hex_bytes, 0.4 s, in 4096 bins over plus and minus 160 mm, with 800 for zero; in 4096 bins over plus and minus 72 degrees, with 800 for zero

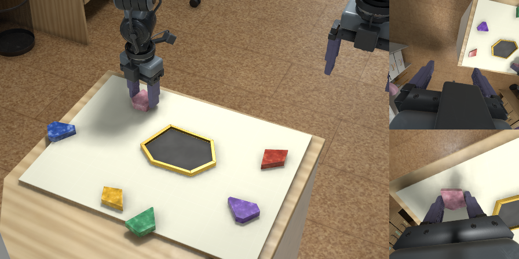R -121 921 1072, 0 100 0, 81 0 -59, 51. L 284 615 777, 0 100 0, -90 0 44, 94. Camera 955, 0 69 72, 100 0 0

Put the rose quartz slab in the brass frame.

7FF7FE7E880080080095C800800800800800800000
